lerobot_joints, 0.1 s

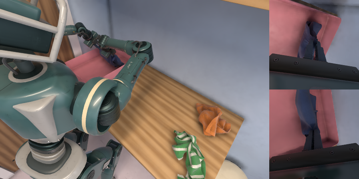R joints 95 8 -104 79 -119 59 10, 609 46 906, 61 15 -78, 77 -33 55, 4. L joints 89 36 -95 72 -98 53 108, 670 187 899, 50 -21 -84, 77 -32 55, 9. Torso joints 329. Base. Camera -176 -405 1475, 65 23 -72, 35 -94 2
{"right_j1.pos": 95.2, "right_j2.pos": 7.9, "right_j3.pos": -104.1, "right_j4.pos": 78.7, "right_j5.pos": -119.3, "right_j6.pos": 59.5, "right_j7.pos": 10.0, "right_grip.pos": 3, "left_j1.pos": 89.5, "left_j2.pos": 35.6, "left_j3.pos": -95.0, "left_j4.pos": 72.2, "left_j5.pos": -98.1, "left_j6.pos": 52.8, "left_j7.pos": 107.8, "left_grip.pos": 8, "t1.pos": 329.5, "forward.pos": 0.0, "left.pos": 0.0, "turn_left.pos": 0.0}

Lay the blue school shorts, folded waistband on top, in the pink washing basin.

{"right_j1.pos": 94.3, "right_j2.pos": 7.7, "right_j3.pos": -104.4, "right_j4.pos": 80.3, "right_j5.pos": -120.1, "right_j6.pos": 60.0, "right_j7.pos": 12.0, "right_grip.pos": 5, "left_j1.pos": 89.0, "left_j2.pos": 37.1, "left_j3.pos": -95.9, "left_j4.pos": 74.8, "left_j5.pos": -99.2, "left_j6.pos": 53.2, "left_j7.pos": 109.0, "left_grip.pos": 5, "t1.pos": 329.5, "forward.pos": 0.0, "left.pos": 0.0, "turn_left.pos": 0.0}
